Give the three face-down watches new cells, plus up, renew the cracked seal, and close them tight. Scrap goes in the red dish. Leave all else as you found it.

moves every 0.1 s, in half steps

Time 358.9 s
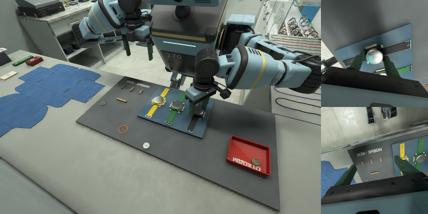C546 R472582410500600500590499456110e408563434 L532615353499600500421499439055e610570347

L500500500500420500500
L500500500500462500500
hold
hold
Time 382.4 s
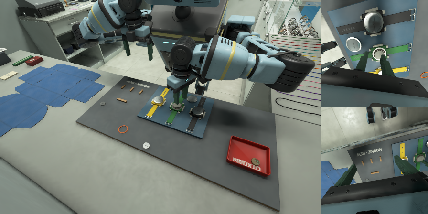C546 R472582410500600500590499456110e408563434 L514610365499600501423500436035e590566344

L473504483
L488502492
L497502497
hold
hold
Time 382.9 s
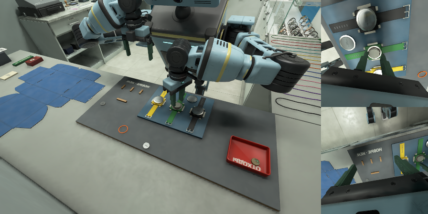C546 R472582410500600499590499456110e408563434 L512610363499600500423499436035e587566344

L501510502
L501518502
L502518499
L500514500
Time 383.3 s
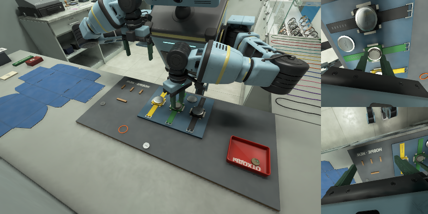C546 R472582410500600499590499456110e408563434 L512613363499600500423499436035e588568344

L500510500
L500506500
L500504500
hold
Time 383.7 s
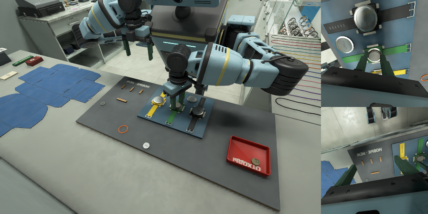C546 R472582410500600499590499456110e408563434 L512615363499600500423499436035e588569344

hold
L500500500500500500494
hold
hold
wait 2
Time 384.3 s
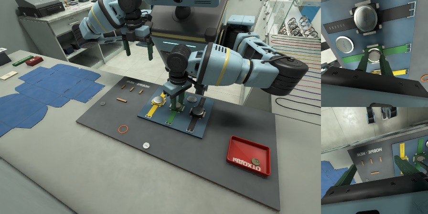C546 R472582410500600500590499456110e408563434 L512615363499600500423499436031e588569344

L500494500500500500497
L500486496
L502478480
L504476459
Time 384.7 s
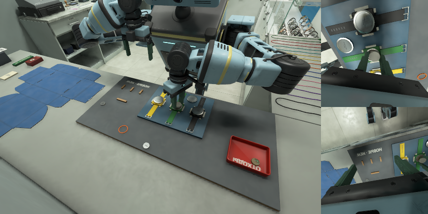C546 R472582410500600499590499456110e408563434 L512611360499600500423499436031e588567344

L509486431
L512500412
L509520424
L505534450
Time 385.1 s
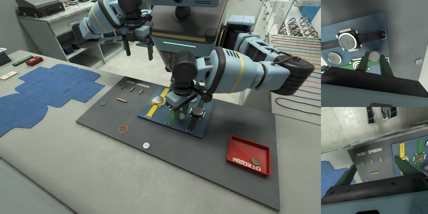C546 R472582410500600500590499456110e408563434 L514613344499600501423500436031e591568344

L502532475
L501522493
L500512500
L501506502500500500509
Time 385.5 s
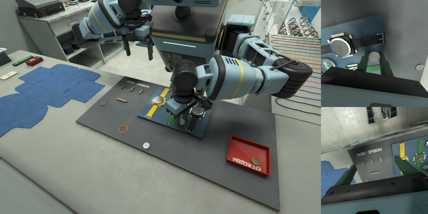C546 R472582410500600499590499456110e408563434 L514617342499600500423499436031e592571344

L500504500
L500502500
hold
hold
hold
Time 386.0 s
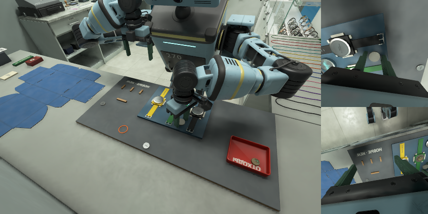C546 R472582410500600499590499456110e408563434 L514618342499600500423499436040e592571344

L500492500
L499482503
L498472510
L498466520500500500491e496474502
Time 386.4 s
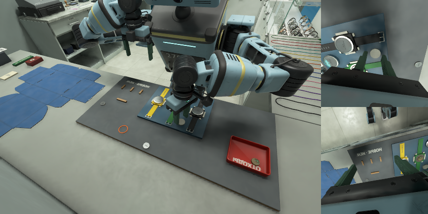C546 R472582410500600500590499456110e408563434 L514613343499600500423499436039e592570344

L495472544
L492482567
L492492571
L493498564
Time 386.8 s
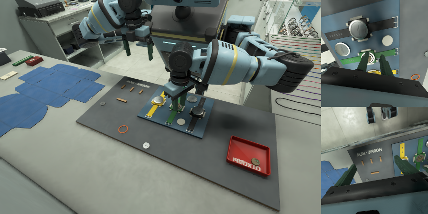C546 R472582410500600500590499456110e408563434 L513610357499600500423499436031e590566344

L495502548
L496504532500502500500
L498504516
hold
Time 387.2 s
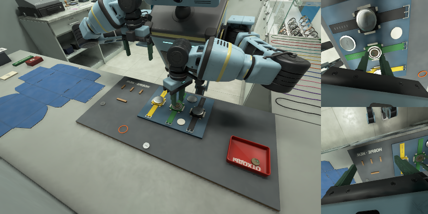C546 R472582410500600500590499456110e408563434 L512610363499600500423499437031e588566344

hold
L500512500
L500522500
L500522500
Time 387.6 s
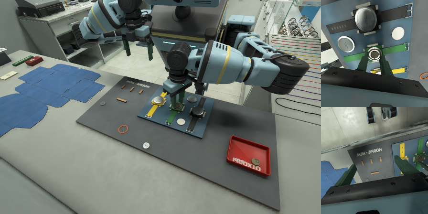C546 R472582410500600499590499456110e408563434 L512613363499600500423499437031e588567344

L500516500
L500510500
L500506500
L500506500
L500506500500500500493
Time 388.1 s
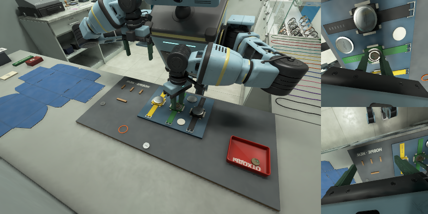C546 R472582410500600499590499456110e408563434 L512615363499600500423499437031e588569344

hold
hold
hold
L499506498500500500496
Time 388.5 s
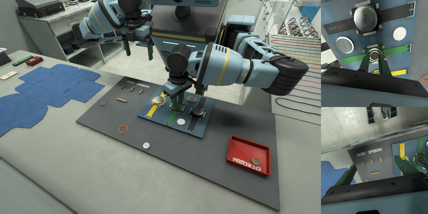C546 R472582410500600499590499456110e408563434 L512615363499600500423499437025e588569344

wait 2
L500506500500500500494
hold
L500504500
L500500500
L500496500
L500494500
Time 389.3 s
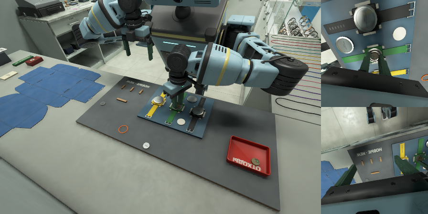C546 R472582410500600500590499456110e408563434 L512615363499600500423499437022e588569344

L500494500
hold
L501498497
L504500494
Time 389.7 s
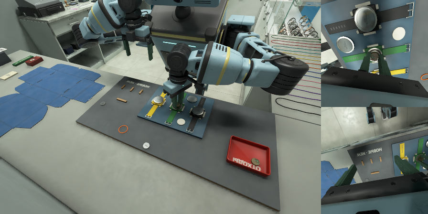C546 R472582410500600499590499456110e408563434 L512614363499600500423499437022e588568344

L504502494
L501504497
L500506500500500500514
L500506500500500500503
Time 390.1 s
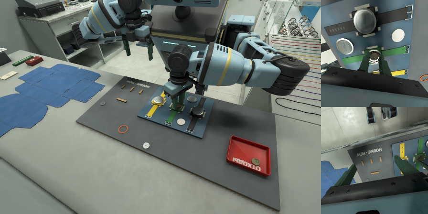C546 R472582410500600499590499456110e408563434 L513615362499600500423499437032e589569344

L500506500
hold
hold
L500504500500500500494
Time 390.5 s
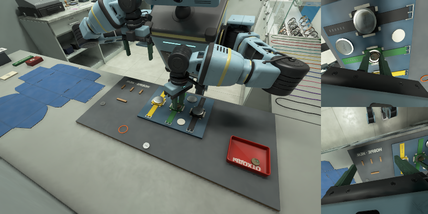C546 R472582410500600499590499456110e408563434 L513615362499600500423499437025e589569344

hold
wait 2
L500502500
L500496500
L500490500
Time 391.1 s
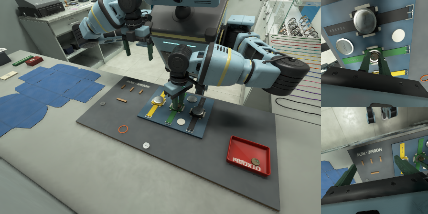C546 R472582410500600500590499456110e408563434 L513614362499600500423499437023e589569344

L500484500
L504480494500508500500
L513480484500520500500
L529482466500528500500
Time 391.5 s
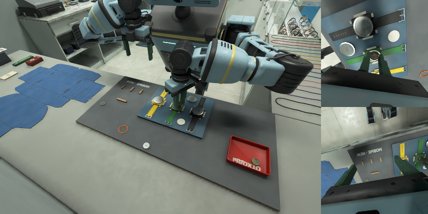C546 R472582410500600499590499456110e408563434 L515610360499600500416499445023e590567344

L545484443500530500500
L556490428500530500500
L564496420499530498500e563502510
L566500417499530498500e562502512
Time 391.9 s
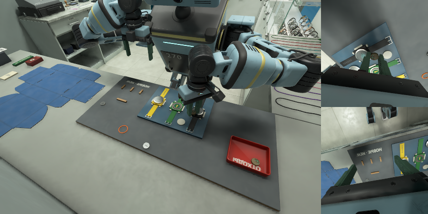C546 R472582410500600499590499456110e408563434 L527608343499600500406499466023e602568346

L568500416500530500500e558504514
L566500417500530500500
L566500415498530501500
L566500415498530501500
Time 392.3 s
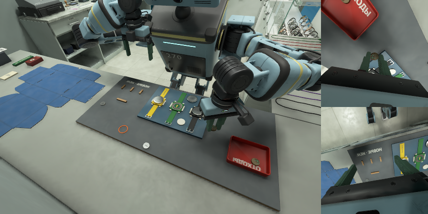C546 R472582410500600499590499456110e408563434 L542608324499600500401499488023e614569348

L566500417499530498500
L565502419499530498500
L561506424498532501500
L550510435498532501500
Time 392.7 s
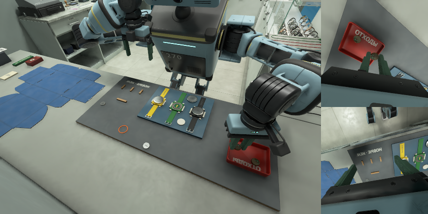C546 R472582410500600499590499456110e408563434 L556609306499600500401499512023e618570350

L535512454499530498500
L518510475499524498500
L505504491
L502500499498502501500
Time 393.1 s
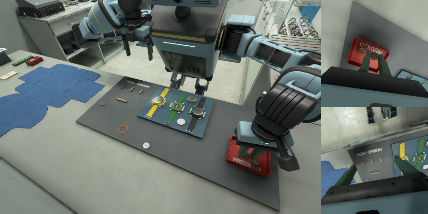C546 R472582410500600499590499456110e408563434 L559611301500600500403500525023e618571350

hold
hold
hold
L498516501
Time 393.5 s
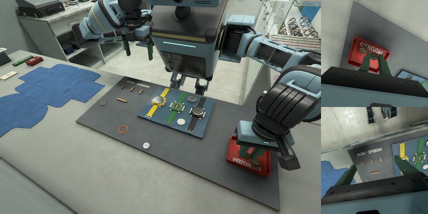C546 R472582410500600499590499456110e408563434 L559611301499600499403500525023e619571350

L498530501
L500534500e503506501
L500528500
L500520500
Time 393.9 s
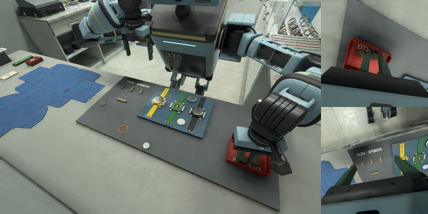C546 R472582410500600499590499456110e408562434 L559618301500600499403500525023e619573351

L500514500
L500508500
L500506500500500500514
L500504500500500500506
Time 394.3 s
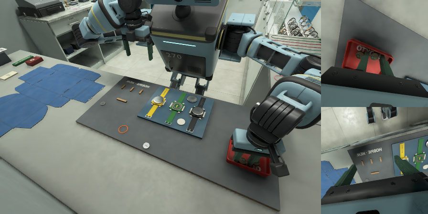C546 R472582410500600500590499456110e408563434 L559620301499600499403500525033e619574351

hold
hold
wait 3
L500492500
L500486500
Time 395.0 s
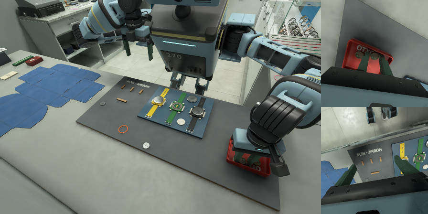C546 R472582410500600500590499456110e408563434 L559619301499600499403500525029e619574351

L500478500
L498474501
L486468504500498500500
L470466506500494500503
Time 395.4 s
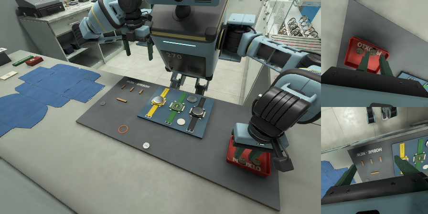C546 R472582410500600500590499456110e408563434 L557612302499600499403500524029e618571350

L441474510500492500500
L418488516502494499500
L408496518502494499500
L404498520500492500500
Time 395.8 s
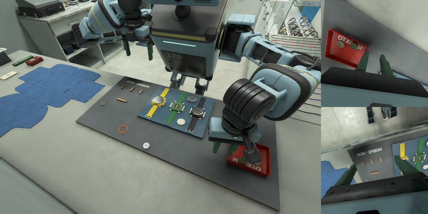C546 R472582410500600500590499456110e408563434 L539610306500600500402500518032e606570346

L404500520498492501500e432490488
L404500520498494501500
L405500517500494500500
L403500518500494500500
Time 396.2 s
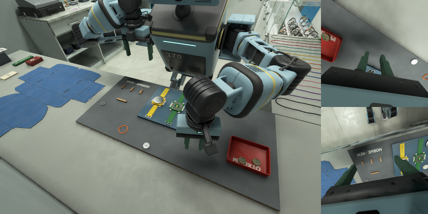C546 R472582410500600500590499456110e408562434 L518610310500600500401500513032e589568344

L404500520500492500500
L404500520500492500500
L404502520500494500500
L406504519498494501500
